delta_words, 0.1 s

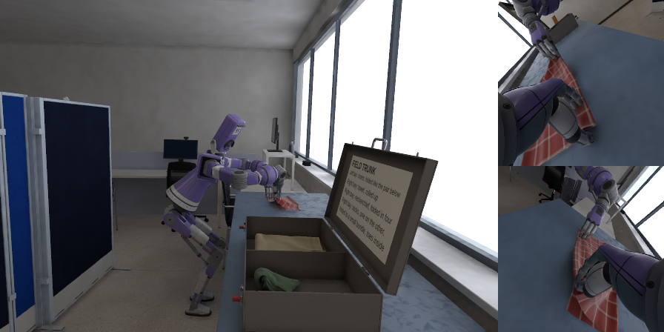R 186 476 2115, 0 100 2, 5 -2 100, 0, tips 16 43 122, 21 57 124, 5 58 125, -12 54 122. L 152 529 2408, 0 100 -1, -12 1 99, 62, tips 15 -8 125, 21 -85 125, 4 -85 125, -12 -83 122. Base. Camera 543, 0 12 99, 100 -3 0

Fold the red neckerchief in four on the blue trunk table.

R right 0 open 1t500506498i499495499m500497499r500500500 L down 2 near 3 tipaway 0 close 15t501488499i500506500m500504500r500503500 B500500500
